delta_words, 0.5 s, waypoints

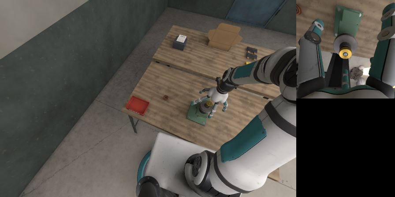R 383 683 357, 0 100 0, 39 -1 -92, 158, tips 0 -90 147, 109 -35 132, 53 72 147, -53 72 147, -109 -35 133. Camera 924, 0 87 50, 100 0 0

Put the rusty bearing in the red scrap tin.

R left 10 up 40 close 27t500518500i503499497m490487500r510487499l497499497
